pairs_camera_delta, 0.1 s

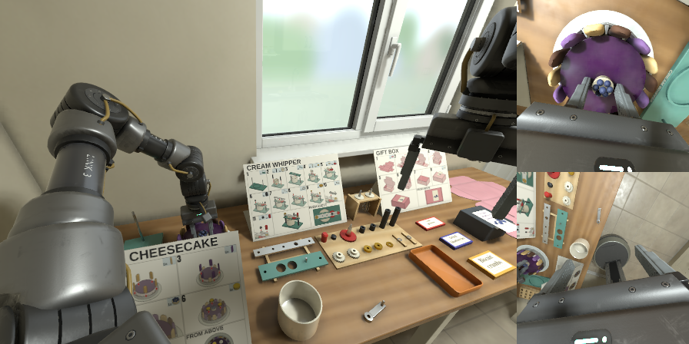R 306 36 332, 0 88 47, 77 30 -57, 110. L -196 219 726, 1 88 47, -94 16 -29, 45. Base. Camera 1357, 0 -88 -47

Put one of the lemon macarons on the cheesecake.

R: position x=+0 y=+0 z=+0 | L: position x=-4 y=-22 z=-15 grip=+5 | base forward=+0 left=+0 turn_left=+0.0
